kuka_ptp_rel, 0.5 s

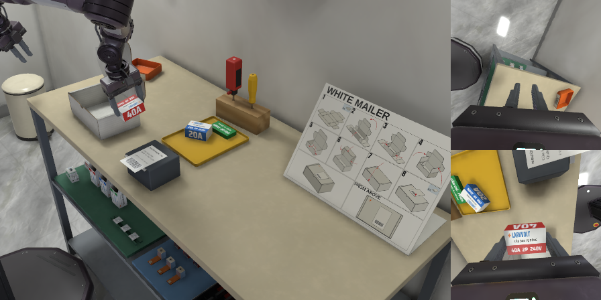R joints 73 83 -109 122 -47 -26 52, 357 -328 150, 22 1 -98, -90 39 -20, 76. L joints 79 65 -115 118 -36 -30 37, 439 219 157, 39 -12 -91, 92 1 39, 24. Torso joints 938. Base. Camera -609 -1214 886, 71 40 -58, 49 -87 1

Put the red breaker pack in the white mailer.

R: PTP_REL {A1 0.71, A2 -26.42, A3 1.41, A4 -4.78, A5 -8.59, A6 -4.17, A7 23.75}
R: GRIP(72.1)
L: PTP_REL {A1 -0.07, A2 0.07, A3 -0.06, A4 0.08, A5 0.17, A6 -0.12, A7 -0.10}
